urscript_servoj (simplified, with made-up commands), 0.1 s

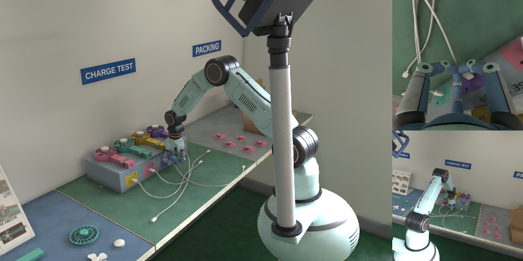R joints 5 41 90 -3 32 -20, 565 -61 38, 13 -5 -99, 95 29 11, 0, tips 0 -6 132, 7 4 133, -5 3 133. Torso joints 268. Base. Camera -369 1011 796, 55 -74 -38, -80 -59 -1
servoj([0.0862, 0.7223, 1.5763, -0.0477, 0.5614, -0.3404])
rq_move(255)
set_thumb([0.000, -0.006, 0.132])
set_index([0.007, 0.004, 0.133])
set_middle([-0.005, 0.003, 0.133])
set_torso([0.268])
set_base([0.000, 0.000, 0.0000])

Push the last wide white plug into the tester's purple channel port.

servoj([0.0835, 0.7324, 1.5476, -0.0479, 0.5783, -0.3379])
rq_move(211)
set_thumb([0.000, 0.015, 0.114])
set_index([-0.020, -0.011, 0.103])
set_middle([0.021, -0.011, 0.103])
